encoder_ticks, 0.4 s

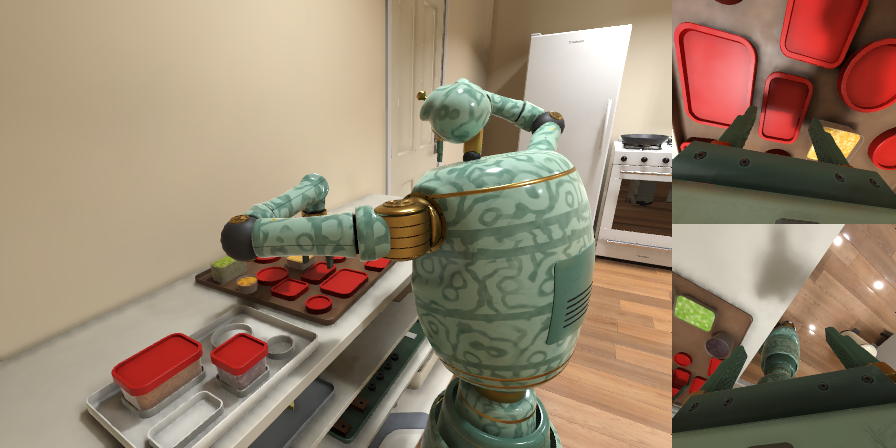R joints 165 66 -120 106 -115 141 -171, 412 -369 273, 1 0 -100, -42 -91 0, 110. L joints 97 50 -80 120 130 -119 41, 450 206 47, 0 0 -100, 93 36 0, 73. Torso joints 225. Base. Camera -345 727 484, 76 -57 -33, -61 -79 -5
3926,2794,678,3249,740,3653,98,110,3152,2621,1137,3414,3524,695,2513,73,225,0,0,2048

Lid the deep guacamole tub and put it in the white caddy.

3926,2794,678,3249,740,3653,97,110,3099,2624,1139,3416,3457,730,2494,73,225,0,0,2048
